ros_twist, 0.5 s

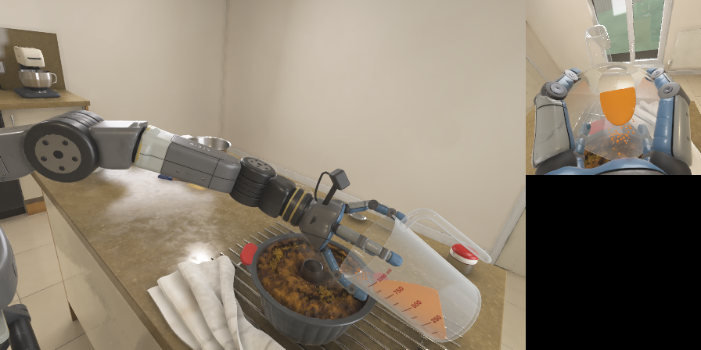R 498 -559 1130, 31 -92 -26, -58 3 -81, 113, tips 0 -61 124, 61 0 124, 0 66 124, -61 0 124. Camera 110 -634 1384, 71 58 -39, 67 -74 10

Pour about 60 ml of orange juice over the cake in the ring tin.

twist: {linear: {x: 0.000, y: 0.000, z: 0.000}, angular: {x: 0.00, y: 0.00, z: 0.00}}
gripper: {position: 0.099}
thumb: {thumb_x: 0.000, thumb_y: 0.000, thumb_z: 0.000}
index: {index_x: 0.000, index_y: 0.000, index_z: 0.000}
middle: {middle_x: 0.000, middle_y: 0.000, middle_z: 0.000}
ring: {ring_x: 0.000, ring_y: 0.000, ring_z: 0.000}
